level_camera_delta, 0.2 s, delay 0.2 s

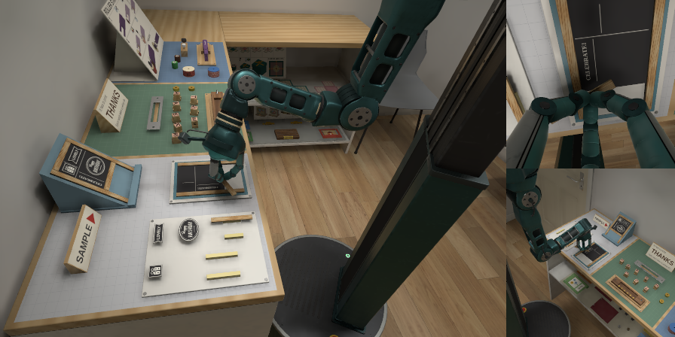R -41 550 562, -5 100 8, 46 -5 88, 1, tips 0 -10 153, 6 3 152, -9 5 153. Base. Camera 1456, 5 68 73, 100 -7 0

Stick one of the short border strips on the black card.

R494509539501534500499t500505498i497499498m506496496 B500500500
